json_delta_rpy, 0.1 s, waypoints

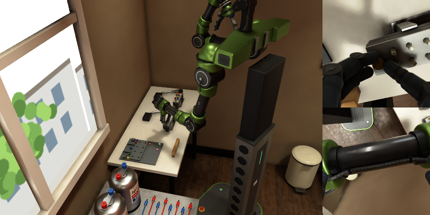R 274 -196 1626, 0 0 -100, 100 0 0, 126, tips 0 -75 146, 12 74 147, -12 74 147. L 525 126 957, -1 3 -100, 11 -99 -4, 9, tips 0 18 144, 12 -5 146, -12 -10 147. Base. Camera -662 1274 2261, 60 -56 -58, -71 -70 -5

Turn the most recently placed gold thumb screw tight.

{"right": {"position": {"x": 0.6, "y": -1.0, "z": -0.3}}, "left": {"position": {"x": 1.2, "y": -0.9, "z": -0.4}, "rotation": {"roll": -0.4, "pitch": -0.5, "yaw": 36.0}, "grip": 0.08, "thumb": {"thumb_x": 0.0, "thumb_y": 1.0, "thumb_z": 2.0}, "index": {"index_x": 0.0, "index_y": -2.0, "index_z": 1.0}, "middle": {"middle_x": 0.0, "middle_y": 3.0, "middle_z": 0.0}}, "base": {"forward": 0.3, "left": -0.2, "turn_left": -0.1}}
